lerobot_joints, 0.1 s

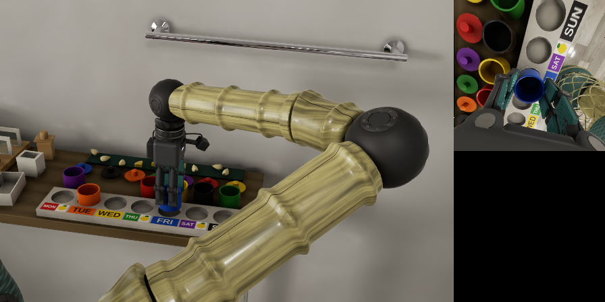R joints 133 51 55 121 -67 -78 -32, 614 -218 74, 1 1 -100, -100 -2 -1, 50. Torso joints 417. Camera -300 -463 714, 87 11 -49, 15 -99 5
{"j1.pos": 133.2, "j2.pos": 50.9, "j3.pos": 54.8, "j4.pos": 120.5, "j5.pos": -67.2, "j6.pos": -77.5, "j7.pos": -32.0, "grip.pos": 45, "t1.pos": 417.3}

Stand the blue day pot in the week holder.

{"j1.pos": 132.7, "j2.pos": 51.0, "j3.pos": 54.6, "j4.pos": 120.8, "j5.pos": -67.8, "j6.pos": -77.3, "j7.pos": -31.8, "grip.pos": 42, "t1.pos": 418.5}
